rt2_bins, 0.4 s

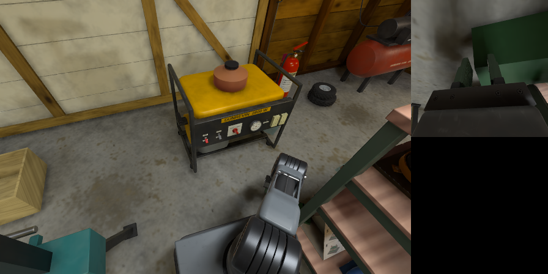R 393 -354 107, -1 0 -100, -60 -80 0, 33. Base. Head -16 48. Camera 16 145 1127, 64 -18 -74, -27 -96 0

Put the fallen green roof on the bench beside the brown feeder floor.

0 128 128 120 128 128 128 166 128 128 128 128 128
